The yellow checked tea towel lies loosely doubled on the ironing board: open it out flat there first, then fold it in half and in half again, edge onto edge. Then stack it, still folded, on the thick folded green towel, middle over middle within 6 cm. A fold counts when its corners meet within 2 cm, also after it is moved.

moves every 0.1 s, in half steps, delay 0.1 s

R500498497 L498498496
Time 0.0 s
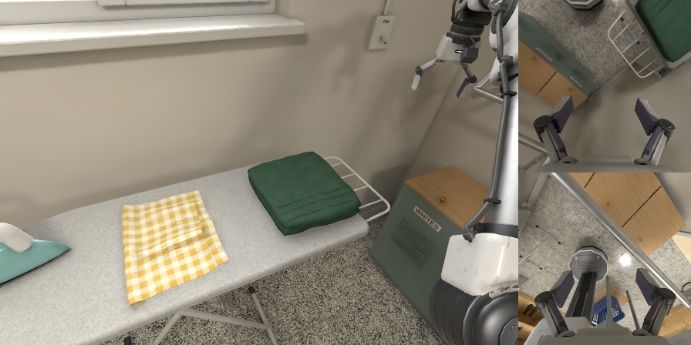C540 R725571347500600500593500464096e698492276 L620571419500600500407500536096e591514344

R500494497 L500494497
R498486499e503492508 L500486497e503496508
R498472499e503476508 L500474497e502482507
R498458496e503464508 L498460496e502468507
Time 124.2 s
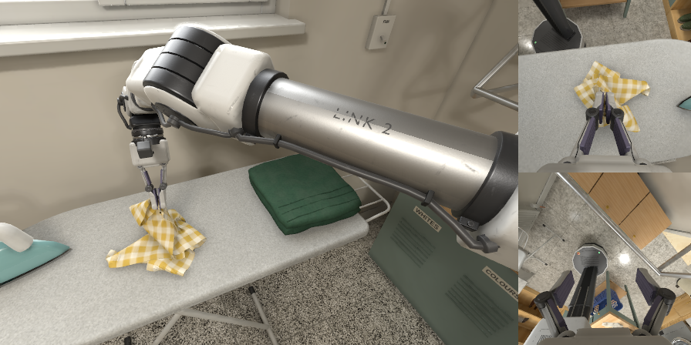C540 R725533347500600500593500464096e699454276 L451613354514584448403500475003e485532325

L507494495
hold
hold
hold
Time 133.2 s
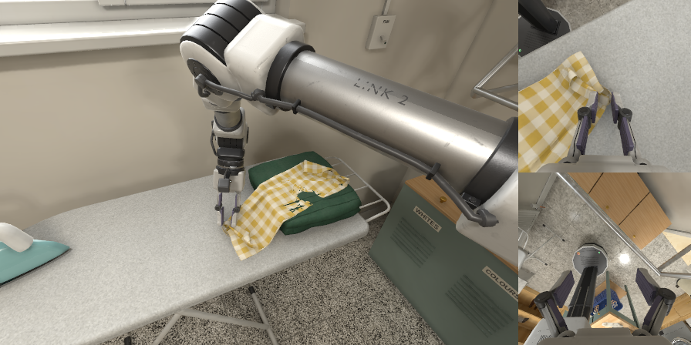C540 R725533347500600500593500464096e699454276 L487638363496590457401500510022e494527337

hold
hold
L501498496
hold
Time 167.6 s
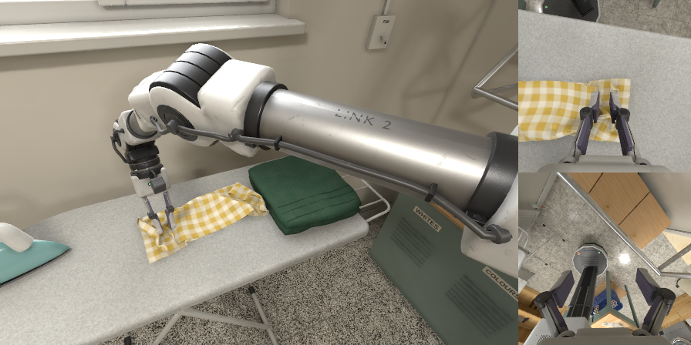C540 R725533347500600500593500464096e699454276 L451629353524590464417500444017e486537326

hold
L504496495
hold
L514494502502496501500
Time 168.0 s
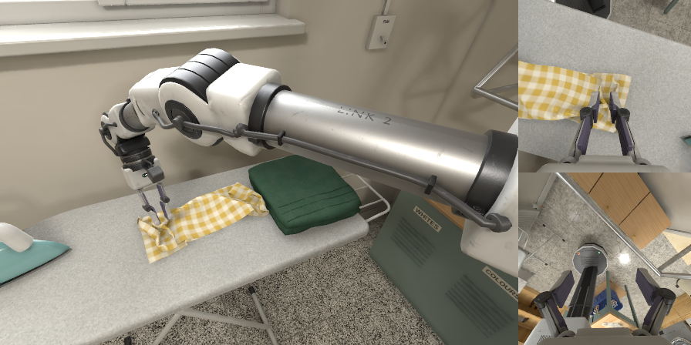C540 R725533348500600500593500464096e699454277 L449626356527591467422500437017e487539328

L546492532500490500500
L577492561500486500500
L592490574500482500500
L593488576500482500500
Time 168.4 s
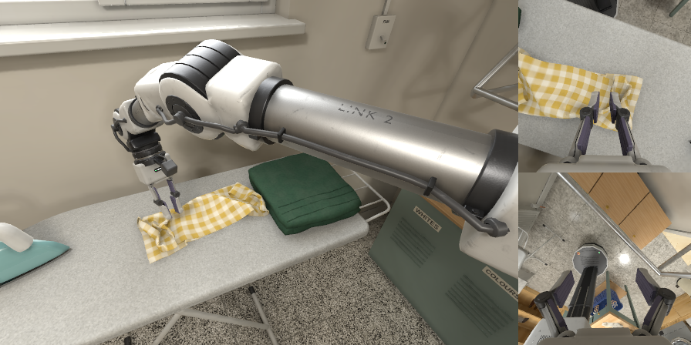C540 R725533347500600500593500464096e699454277 L457626362529591469426500433017e489536330

L592488574500482500500
L590490573503482500500
L590490576503480500500
L578490565501482498500
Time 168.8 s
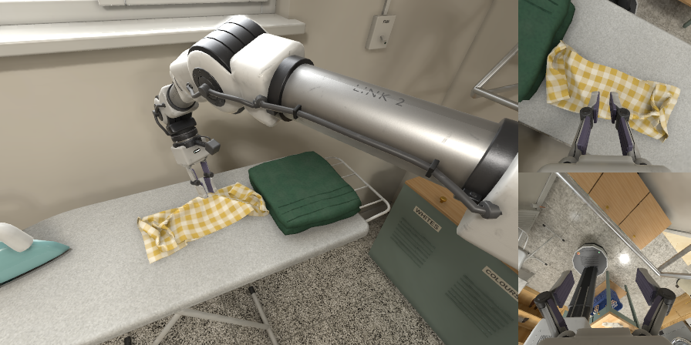C540 R725533347500600500593500464096e699454276 L475624379532591472435499424017e496531339

L551494539
L519496511501496498500
hold
hold
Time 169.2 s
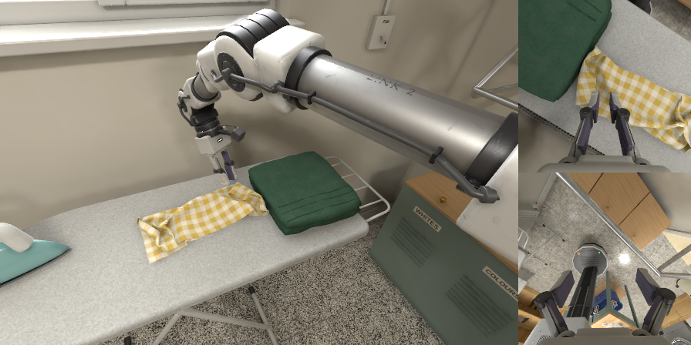C540 R725533348500600500593500464096e699454276 L486624388534591475441499419017e502531345

hold
hold
L474504469500514500507
L442510439500526500500
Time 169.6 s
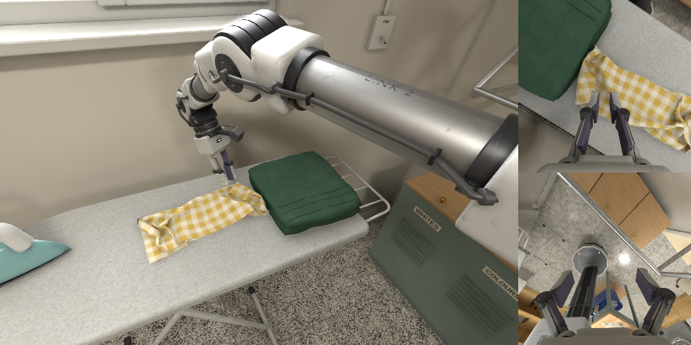C540 R725533347500600500593500464096e699454276 L485624388534591475442500419017e501531345

L422514422500534500500
L422512422502536501500
L424512423500536503500
L427512426499534502500
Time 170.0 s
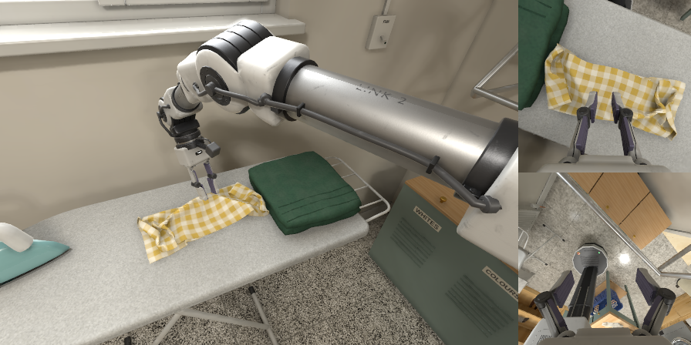C540 R725533347500600500593500464096e699454276 L472627375529591469426501433024e496533339

L427512426499534502500
L425514424499536502500
L424514426500536503500
L429512430500534503500
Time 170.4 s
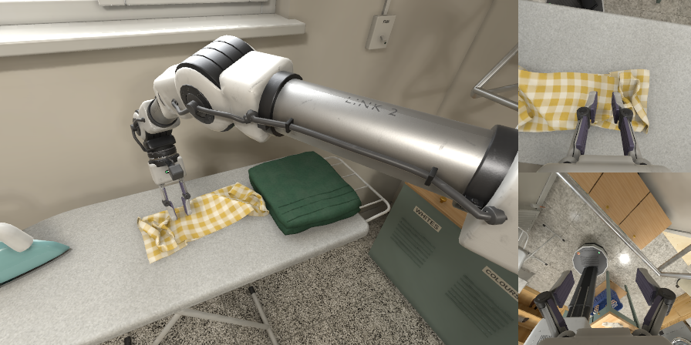C540 R725533347500600500593500464096e699454277 L456630361520591463412500452024e491537333

L454506452500522500500
hold
L501496496
hold
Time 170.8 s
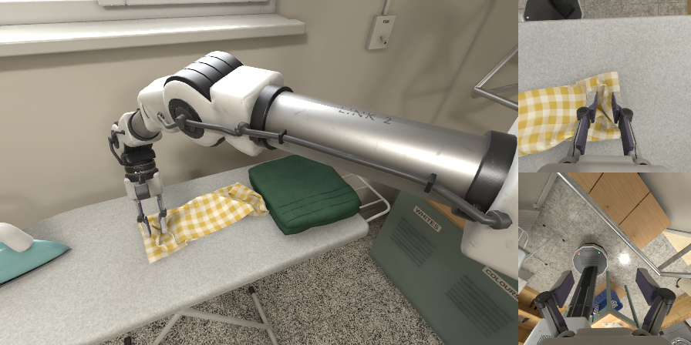C540 R725533347500600500593500464096e699454277 L446632351515591460406501467024e488540330

hold
L501510496
L501526496
L501536498
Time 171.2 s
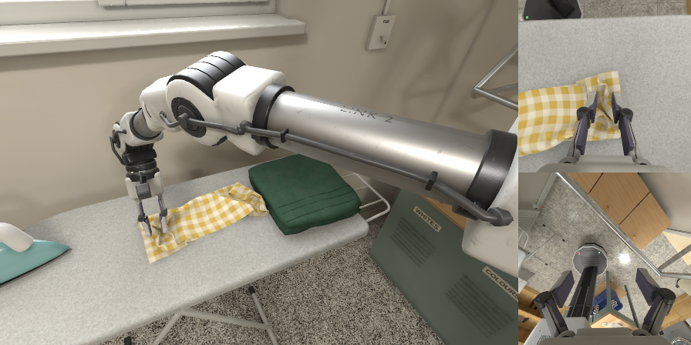C540 R725533347500600500593500464096e699454277 L446633352514591460406500467024e489541331

L503534500
L504520498
hold
L503496497
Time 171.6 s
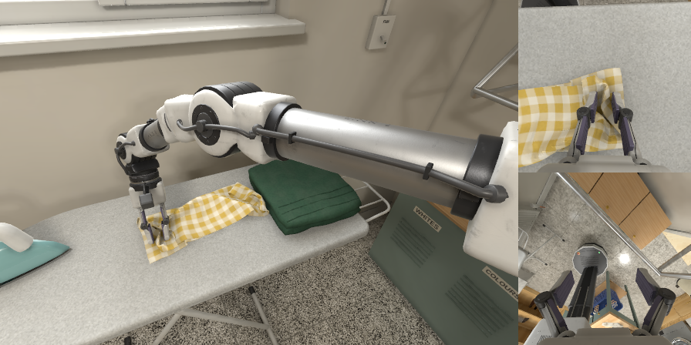C540 R725533348500600500593500464096e699454277 L446640352514590460406500467024e494550335

hold
hold
hold
L504496495500500500490
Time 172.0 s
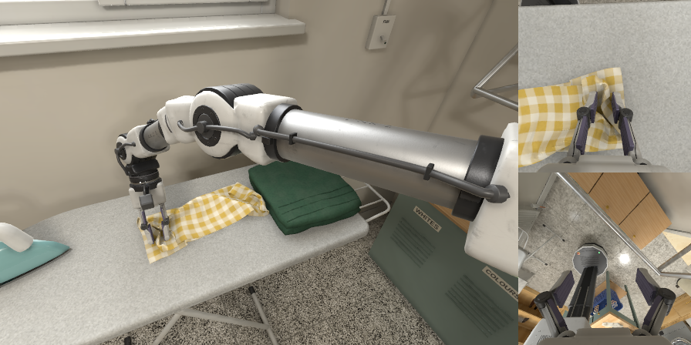C540 R725533347500600500593500464096e699454276 L446640352514591460406500467024e494550335

L504496495500500500490
L502494494502500501490
L503494497502500501493
L503496497500500500494
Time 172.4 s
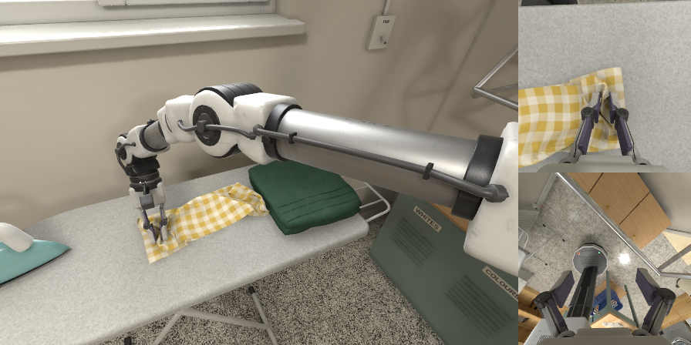C540 R725533347500600500593500464096e699454277 L446640352514591460406500467012e493549335

L504498495500500500495
hold
hold
hold
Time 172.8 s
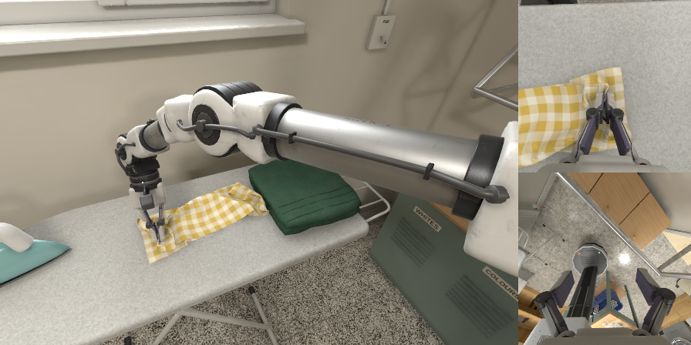C540 R725533347500600500593500464096e699454277 L446640352514591461406500467002e493549335

hold
L502474494500476503500
L501452493500452503500
L503442497503438503500
L503446503503438503500
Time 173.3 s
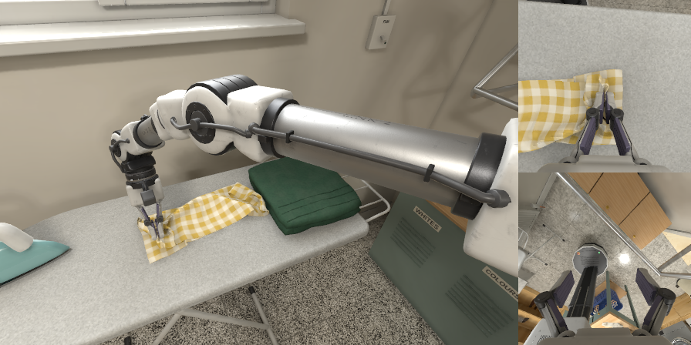C540 R725533347500600500593500464096e699454277 L445636352518591463412499453002e491546333

L504452514503438503500
L505458525500438503500
L508472536500438503500
L513488543502438504500
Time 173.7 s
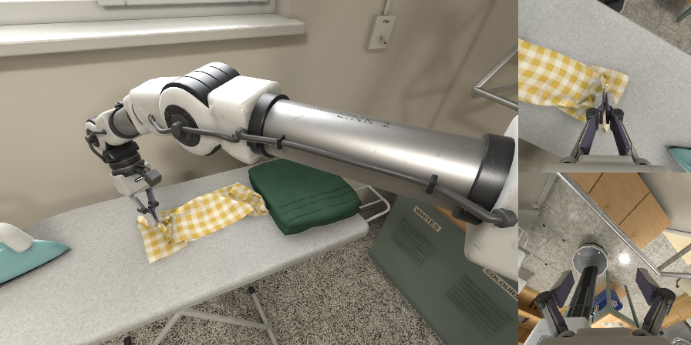C540 R725533347500600500593500464096e699454277 L445627355530592476441498420002e487542328

L517504544505438504500
L519514543505438504500
L515524537503438503500
L511530533505438504500
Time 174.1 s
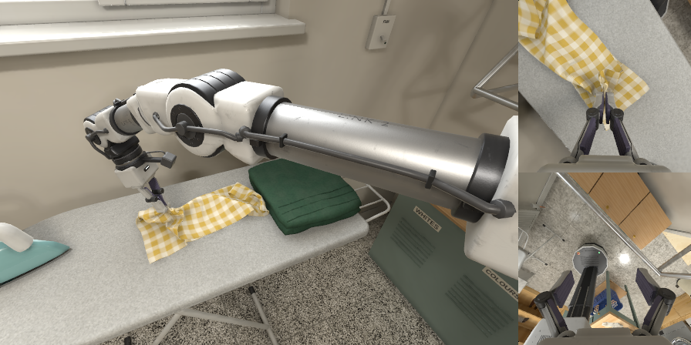C540 R725533347500600500593500464096e699454277 L448627365535593491480498402002e488544329

L509538526505438504500
L506540521505442504500
L503526508503464503500
L503508500502486501500
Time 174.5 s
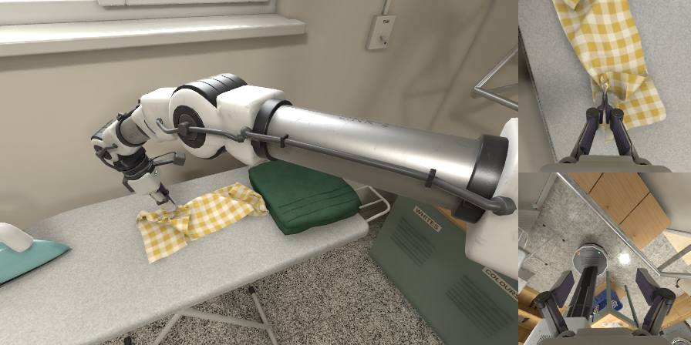C540 R725533347500600500593500464096e699454277 L449635372534594507523499403002e489546330

hold
hold
hold
hold
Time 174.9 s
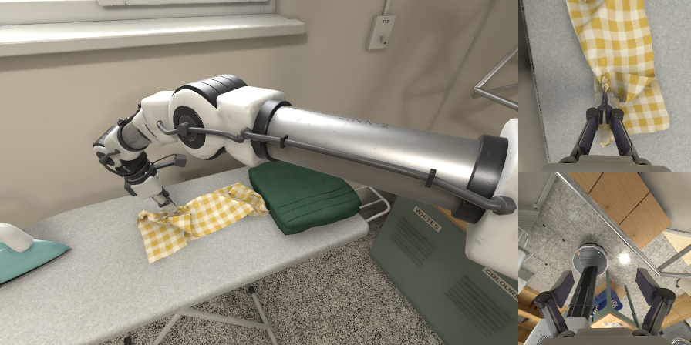C540 R725533347500600500593500464096e699454277 L449637372533594510529500404002e489546330

hold
L498502506498500506500
L494508516498498509500
L498508514499498507500
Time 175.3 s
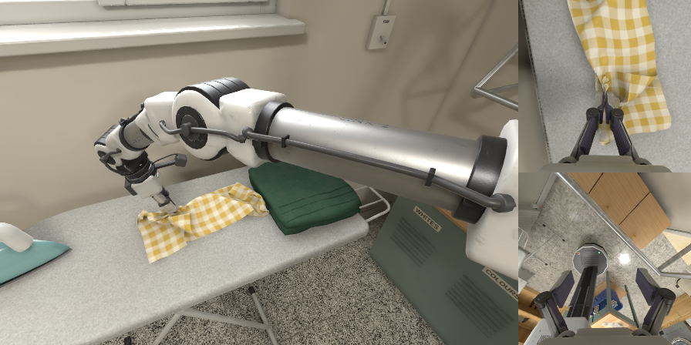C540 R725533347500600500593500464096e699454277 L448637373531595509529500404002e489547330

hold
hold
hold
hold
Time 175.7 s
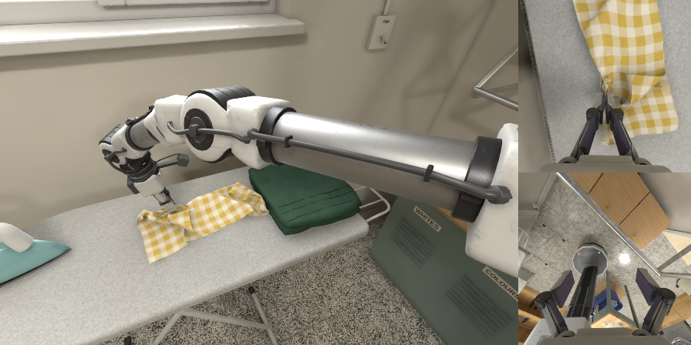C540 R725533347500600500593500464096e699454277 L448638375529595509530500405002e491550332

hold
hold
hold
hold
L504494495
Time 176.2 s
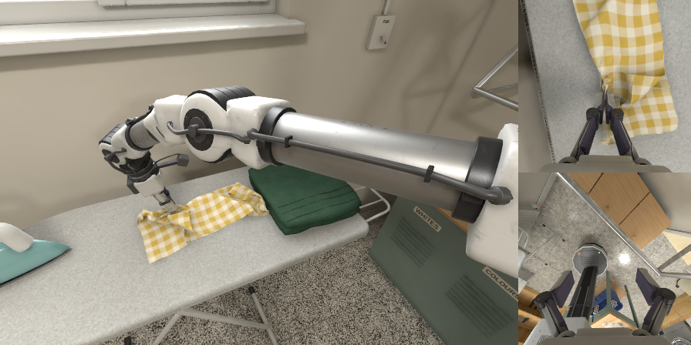C540 R725533347500600500593500464096e699454277 L448638375529595509530500405002e491550332

hold
hold
hold
L504496495499500502532
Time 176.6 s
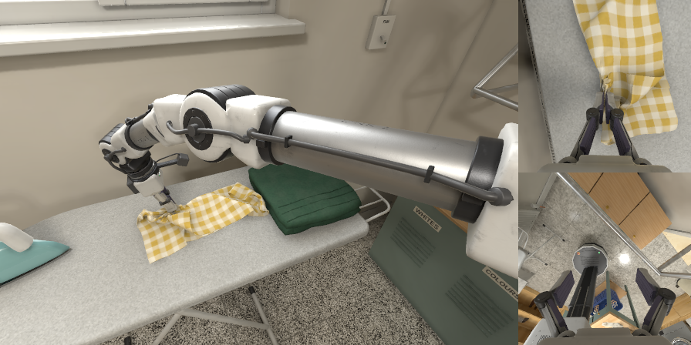C540 R725533347500600500593500464096e699454277 L448638375529595509530500405002e491549332

hold
hold
hold
L503494497500502500500
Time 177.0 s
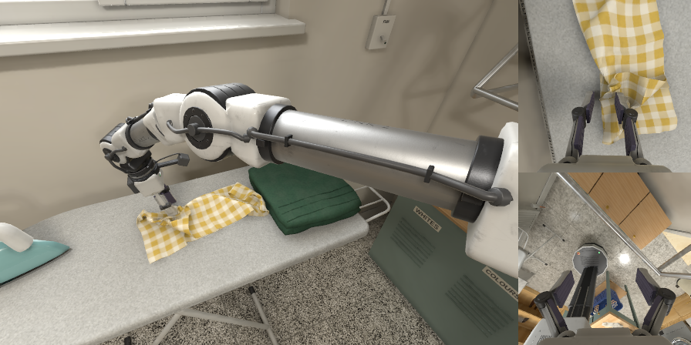C540 R725533347500600500593500464096e699454277 L448638375528596509530500404034e491549332

L503482497502512501500
L504468495500522503500
L505458494499528504500
L502456494499530504500
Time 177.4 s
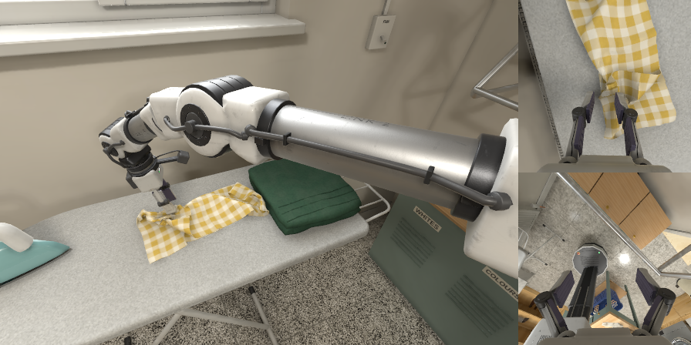C540 R725533347500600500593500464096e699454277 L448635375528596506520500402034e491546332

L501456496499530504500
L500460494499528504500
L501472496499518502500
hold
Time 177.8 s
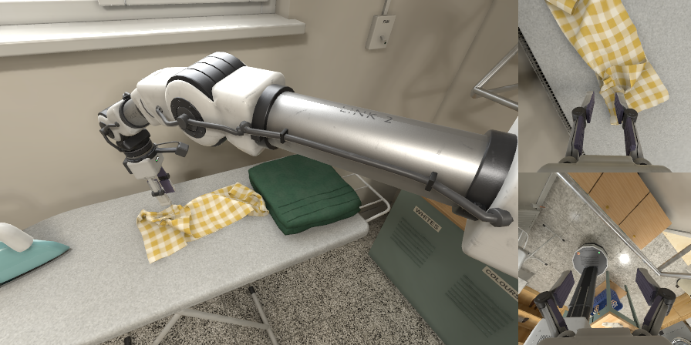C540 R725533347500600500593500464096e699454277 L447627375525597500499500400034e489540330

hold
hold
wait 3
L505496494
hold
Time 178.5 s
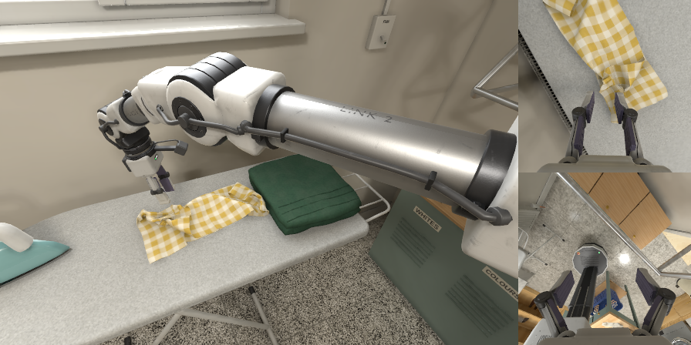C540 R725533347500600500593500464096e699454277 L447626375526597499498499400034e489540331

hold
hold
L518508479504490490478
L530520462507482480500
